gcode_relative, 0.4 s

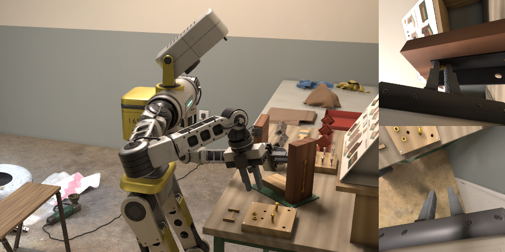R 385 -360 1053, 30 -1 -95, 93 -23 30, 24. L 487 41 982, 92 -32 20, 32 35 -88, 12. Base. Camera 477 -1584 1667, -21 92 -33, 97 22 0

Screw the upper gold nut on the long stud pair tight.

T2 G91 G1 X-1.8 Y-2.2 Z2.3 A-22.0 B17.8 C-3.4 S27.0
